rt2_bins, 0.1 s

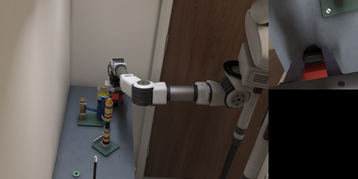R 743 -238 44, -1 1 -100, 98 17 -1, 35. Camera 544 1287 1189, 6 -82 -56, -98 -14 10

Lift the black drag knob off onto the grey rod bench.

0 128 128 125 128 128 128 255
